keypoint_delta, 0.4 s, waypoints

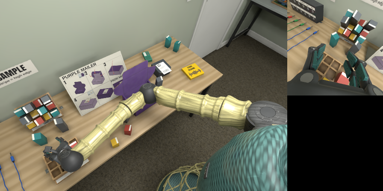R -419 879 264, -67 61 42, 53 0 85, 66. Base. Camera 1053, 3 83 56, 100 -4 0

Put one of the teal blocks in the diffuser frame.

R445459582516510408445510433 B500500500
